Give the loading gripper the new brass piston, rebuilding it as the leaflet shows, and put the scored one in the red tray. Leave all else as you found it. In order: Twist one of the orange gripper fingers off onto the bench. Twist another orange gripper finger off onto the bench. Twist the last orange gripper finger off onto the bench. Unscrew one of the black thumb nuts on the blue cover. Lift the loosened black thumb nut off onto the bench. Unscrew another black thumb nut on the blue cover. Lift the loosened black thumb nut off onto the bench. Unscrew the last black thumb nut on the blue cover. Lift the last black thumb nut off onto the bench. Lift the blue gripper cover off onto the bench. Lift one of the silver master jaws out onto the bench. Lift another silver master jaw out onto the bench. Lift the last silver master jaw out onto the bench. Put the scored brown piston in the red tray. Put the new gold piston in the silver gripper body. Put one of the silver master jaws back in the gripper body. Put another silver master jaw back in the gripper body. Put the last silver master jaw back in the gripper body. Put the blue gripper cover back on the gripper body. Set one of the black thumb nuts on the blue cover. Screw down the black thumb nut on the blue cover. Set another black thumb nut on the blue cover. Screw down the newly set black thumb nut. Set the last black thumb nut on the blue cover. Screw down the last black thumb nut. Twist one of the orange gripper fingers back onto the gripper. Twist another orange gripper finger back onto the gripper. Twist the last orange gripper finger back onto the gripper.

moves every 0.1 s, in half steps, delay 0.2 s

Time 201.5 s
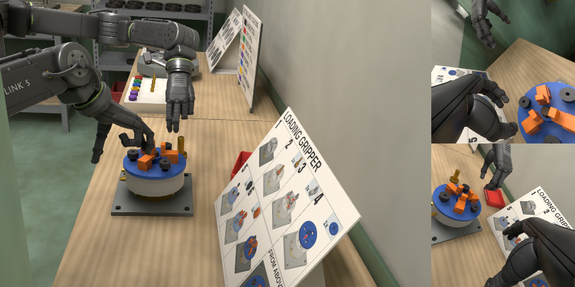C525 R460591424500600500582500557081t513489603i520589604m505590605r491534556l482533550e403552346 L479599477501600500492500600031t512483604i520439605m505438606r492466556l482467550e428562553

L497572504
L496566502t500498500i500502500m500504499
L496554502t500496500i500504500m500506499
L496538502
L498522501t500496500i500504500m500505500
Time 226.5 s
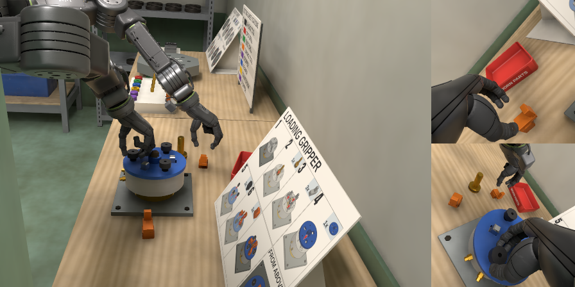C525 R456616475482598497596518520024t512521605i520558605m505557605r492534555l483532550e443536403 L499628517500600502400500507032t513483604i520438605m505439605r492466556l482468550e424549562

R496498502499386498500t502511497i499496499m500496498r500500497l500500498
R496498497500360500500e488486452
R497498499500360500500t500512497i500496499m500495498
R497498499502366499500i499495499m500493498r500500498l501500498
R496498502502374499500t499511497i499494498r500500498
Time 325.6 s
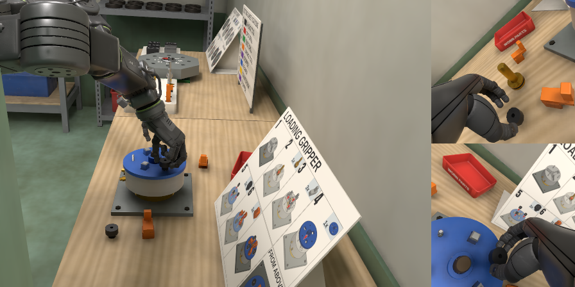C525 R477615466483598505596518479024t512520605i520557606m506557605r492534555l482533550e442535401 L462634536501600497400501492033t512483604i520437605m505438605r492467556l482467550e396556588

R496498497500358500500t502510498i500497499e487500446
R497498499500354500500t500510497i500496499r500500498l500500498
R498498501502356499500t499512496i499494498m500495498r500500498
R498498501502360499500t499511497r500500498l500500498
R497498499503362501500t499513496i499492498m501493498r500500498l501500498
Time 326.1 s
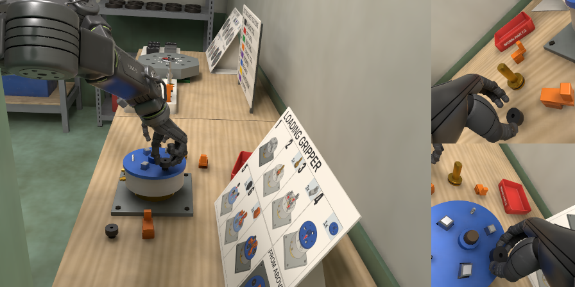C525 R476615466485598489579519558022t514523604i520558605m504557605r492534552l482533548e440534394 L462634535501600497400501492033t512483604i520437605m505438605r492467556l482467550e396556588

R497498499503360501500r500500498
R497498499503356501500
R495498498504352503500t498513496r500501498l500500498e517560545
R494498497502354504500
R495498498502390504500e516518561
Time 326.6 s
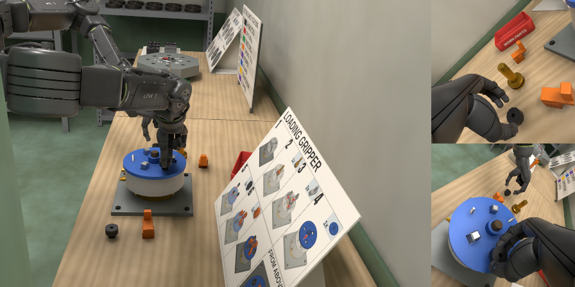C525 R477615466505598482479519596022t515523604i520558605m506557605r492534549l483533545e441550392 L462634536501600497400501492033t512483604i520437605m505438605r492467556l482467550e396556588

R495498498501438502500
Rt498513497r499501499l500501499
hold
Rt498509498i499495499m500495499
R497498499501502502500t499507498i500496499m500496499r500501499l500501500
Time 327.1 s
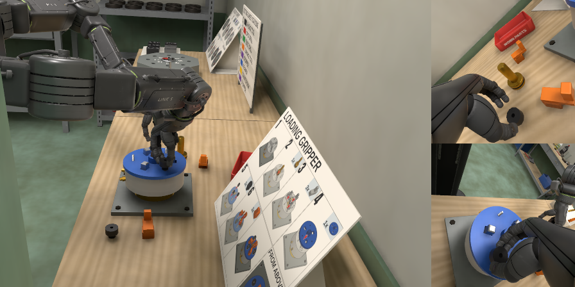C525 R476615466512598487436518575022t513523604i520557605m506557605r491535548l482534543e443552400 L462634536501600497400501492033t512483604i520437605m505438605r492467556l482467550e395557588

R499498498500540500500t500503499i500498499m500498499
R500498500500588500500t501500500i500501500m500500499r500499500l500499500
R502498499500628500500t500499500m500501500r500499501l500499500e485460445
R502498499502644499500t500499500i499502500m500502500
R502498499502644499500t500498500i500502500m500502500
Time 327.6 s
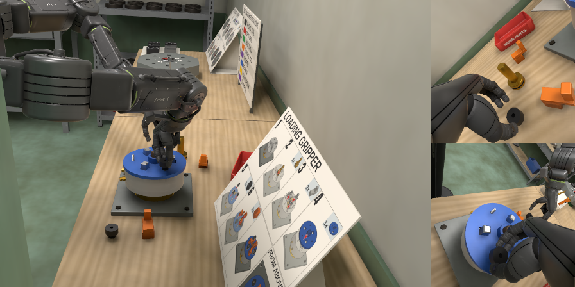C525 R477615466505598482471518594025t513521604i520559605m506558605r491535547l482534543e442549394 L462634536501600497400501492033t512483604i520437605m505438605r492467556l482467550e395556588

R499498498502640499500i500501500
R497498499503636501500e492430515
R496498497503634501500t500499500r500500502l501500501e498468514
R498498496502636499500t500499500r500499503l501499504
R501498497501642497500
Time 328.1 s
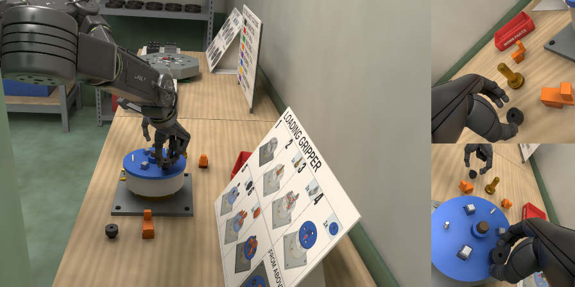C525 R476615466487598486566519572028t512519604i520560605m506560605r492535548l482534543e440534393 L462634536501600497400501492033t512483604i520437605m505438605r492467556l482467550e396556588

R503498496501648497500t500504500i500496500m500499501r500499506l500499506
R500498496501650497500m500501500r500500505l500500504e516506569
R498498496499606498500i500496500m500501500
R497498499499512498500t501504499i499500500m500498500
R498498501497424499500t502509498i499497499m499495499r500500498l500500498e493500465
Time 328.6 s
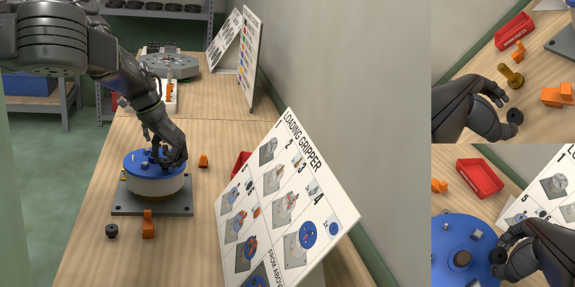C525 R476615466483598505596518481026t512521605i520558605m506561605r492534555l482533550e442535402 L462635536501600497400501492033t512483604i520437605m505438605r492467556l482467550e396556588

R497498499499370498500t503512497i499496499m499494499l501500498
R496498497500356500500t502513496i499495498m500495498e487504446
R497498499500354500500t499512496i499495498m500495498r500500498l501501498
R498498501502356499500t498513496i499492498m500493498r500500498
R498498501502356499500r500500498l500500498
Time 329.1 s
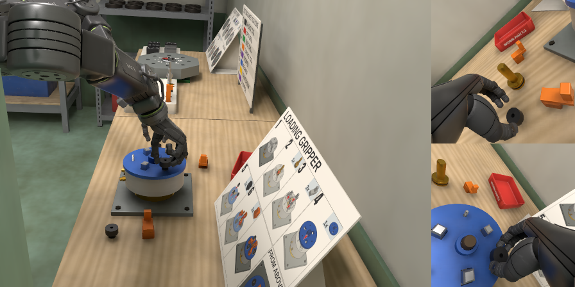C525 R476615466485598490582519554022t515524604i519558605m505559605r492534553l483533548e440535393 L462634535501600497400501492033t512483604i520437605m505438605r492467556l482467550e396556588

R499498498504358498500r500500498l500500498
R499498498503354501500t498513497m500494499r500500498
R496498497503352501500e516574530
R496498497504350503500t497513496r500500498l500500498
R496498497504378503500t498508498i500495499m500496499l500500499
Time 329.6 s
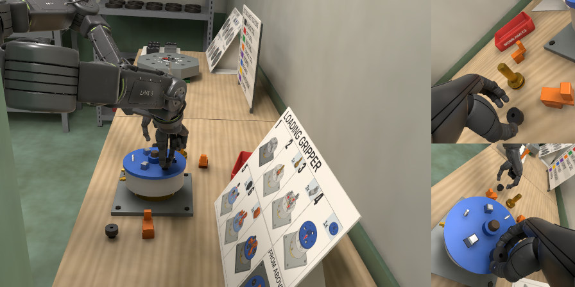C525 R476615466500598481503519598022t514523604i520557605m505558605r492534550l482533545e440546390 L462634536501600497400501492033t512483604i520437605m505438605r492467556l482467550e396556588

R497498499503462501500t500502500i500499500m500499500r500500501l500500501e507510521
R500498500501550502500t500499500i500501500m500501500l500500501
R500498500500610500500t500499500i499502500r500500501e489464458
R499498498501630502500t500498500i499502500m500502500 Le504500498
R500498500502634499500e487430475
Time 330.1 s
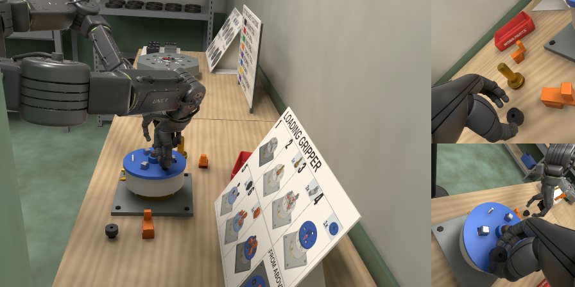C525 R477615466505598482475518595025t514521605i520559605m505559605r492533550l482533545e442551393 L462635536501600497400501492033t512483604i520437605m505438605r492467556l482467550e396556587

R499498498502634499500
R499496498503634501500
R499498498503636501500t498503500i500497500m500496500r500500505l500499505
R499498498502636499500i500496500m500495500e503454544
R501498497501610497500i500495500
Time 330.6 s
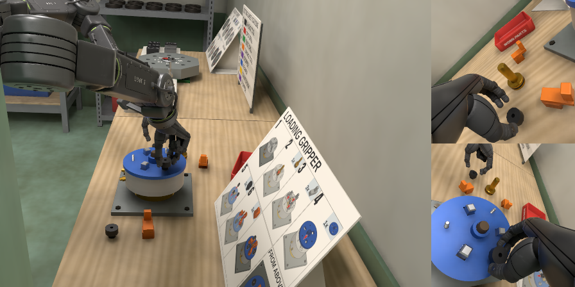C525 R476615466488598487566518573027t514520605i520560605m505560605r492533551l482533546e440536392 L462634536501600497400501492033t512483604i520437605m505438605r492467556l482467550e396556587

R499498498501528497500t501505499i500499500m500498499
R496498500500446500500t503512497i500498499m500497498r500501498l501501498
R496498500500390500500t503514496i499497499m500496498r500500497
R497498499500370500500t502512497
R498498501502366499500t501512497i499494499m500494498r500500498l500500498
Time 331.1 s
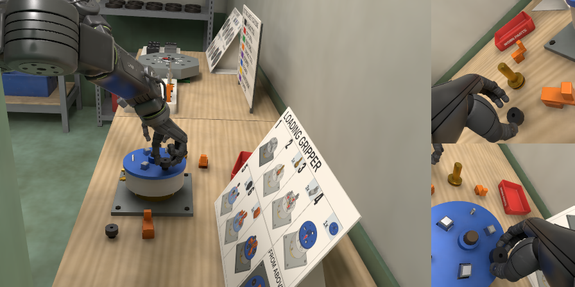C525 R476615466486598488574518564022t513523604i520558605m505558605r492534553l482533548e440534393 L462634536501600497400501492033t512483604i520437605m505438605r492467556l482467550e396556587

R496498502502364499500t501513496i499493498r500500498l500500498
R496498500503364501500t500513496r500500498e514578513
R495498498503364501500r500500498l500500498 Le502502499
R493498499501364502500r500500498
R493498499502376499500r500500498l500501498e517536563
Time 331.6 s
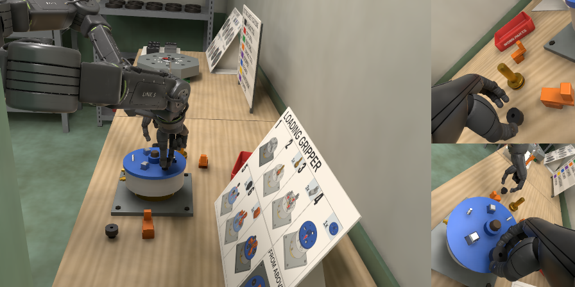C525 R477615466503598482486518597022t515524604i519558605m504557605r492534550l482533546e441548392 L462634535501600497400501492033t512483604i520437605m505438605r492467556l482467550e396555587

R493498499500416500500
R495498498
R495498498498488501500t499513496r500501499l500501499
hold
hold
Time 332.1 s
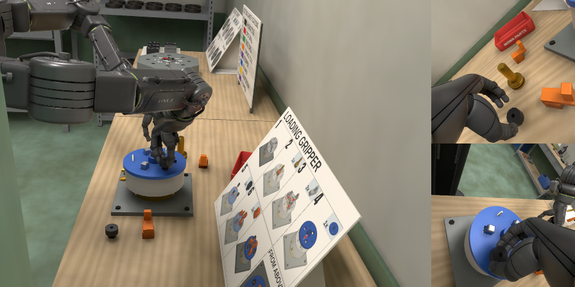C525 R477615466511599488436517575022t514523604i519558605m504557605r492534548l482534544e443553399 L463634536501600497400501492033t512483604i520437605m505438605r492467556l482467550e396556588

R497498499501548502500t500509498i500496499m501497499
R499498498504594503500t500502500i500499500m500499500e487486446
R499498498508630503500t501499500i500501500m500501500
R501500497510638502500t501499500i499502500m499502500e479450439
R501500497511632499500t501499500i500503500m500502500
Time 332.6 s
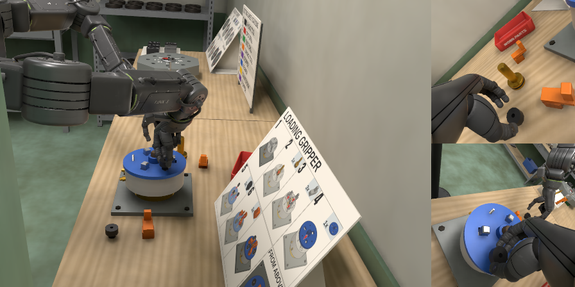C525 R476615466504599485472515595024t513522605i520558605m505558605r492534548l482535543e441551392 L462634536501600497400501492033t512483604i520437605m505438605r492467556l482467550e396556588

R499500498511622499500t501499500m500502500
R496498497510612497500t501499500i500502500e490452489
R495498498509610495500i500499500e494492489
R496498497508614494500
R499500498507624492500t499498500i500499500r500499502l500499502
